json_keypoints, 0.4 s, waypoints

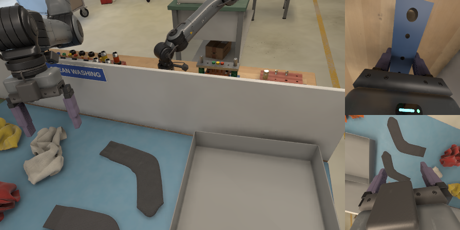R 598 -221 386, 24 0 -97, 0 -100 0, 94. L 89 84 56, 0 0 -100, 90 -43 0, 56. Base. Camera 1017 15 727, -75 6 -66, 16 98 -9
{"right": {"points": [568.9, -221.3, 502.4, 597.9, -164.2, 386.1, 598.1, -278.2, 386.0]}, "left": {"points": [88.8, 83.9, 175.9, 123.3, 67.7, 56.0, 54.8, 100.4, 55.9]}, "base": [0.0, 0.0, 0.000]}

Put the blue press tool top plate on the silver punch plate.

{"right": {"points": [568.8, -221.2, 502.2, 597.9, -164.2, 385.8, 598.0, -278.2, 385.8]}, "left": {"points": [49.3, 218.4, 260.4, 78.8, 203.4, 140.5, 20.1, 233.2, 140.4]}, "base": [0.1, 0.1, 0.000]}
